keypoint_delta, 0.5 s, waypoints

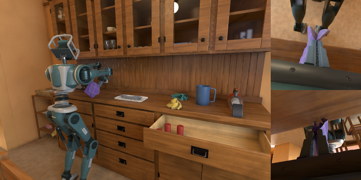R -440 288 1757, -31 83 -46, 84 2 -54, 10. L -501 214 1663, -30 84 -46, -84 0 55, 2. Base. Camera 599, -1 20 98, 100 3 0

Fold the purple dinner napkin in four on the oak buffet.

R497530495485467463471467472 L508508511480467464473467469 B500500500
